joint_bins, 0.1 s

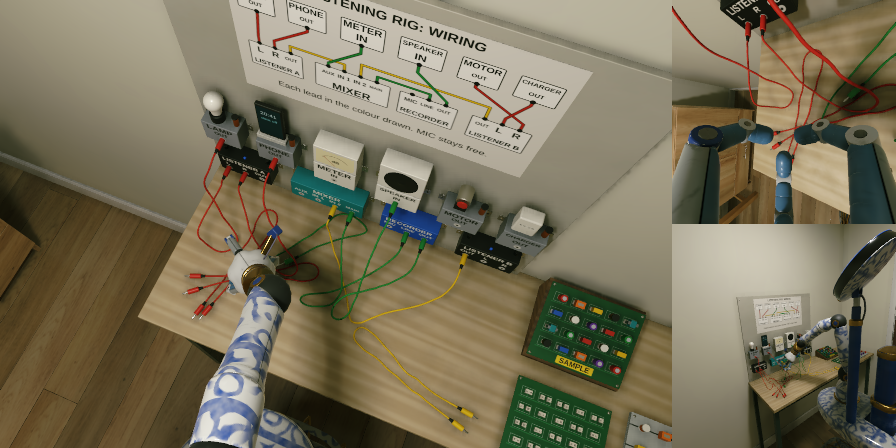R joints -31 5 -16 124 53 31 95, 477 220 165, 36 51 -78, -39 -68 -62, 26, tips 0 -21 132, 18 10 132, -18 10 133. Torso joints 461. Base. Camera 199 -93 1282, 35 13 -93, 38 -92 1

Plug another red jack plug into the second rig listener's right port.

125 140 132 119 127 134 122 46 128 128 128 128 128 128 128 128 128 128 128 128 128
